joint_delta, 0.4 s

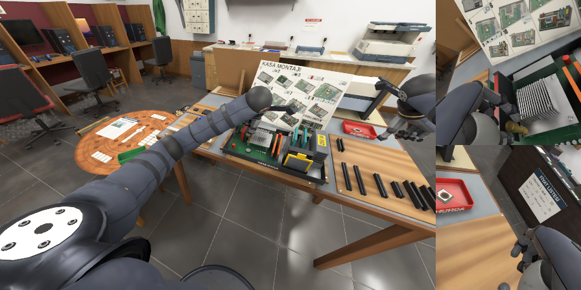R joints 98 24 -95 42 -119 84 -106, 747 -343 921, 0 1 -100, 56 -83 -1, 25, tips 17 19 106, 16 75 108, 6 44 74, -10 40 66, -21 39 60. L joints 66 20 -49 96 27 -108 59, 616 122 890, 1 4 -100, -96 -27 -2, 0, tips 4 -36 125, 27 -56 126, 7 -45 70, -10 -42 62, -21 -40 56. Torso joints 544. Base. Camera 125 36 1261, 66 32 -68, 44 -90 0

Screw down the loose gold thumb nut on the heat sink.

R500500500499500500500501t500500500i500501500m500500500r500500499l500500500 L500500500500500501500511t512508499i489493500m500500499l500500500 B500500500
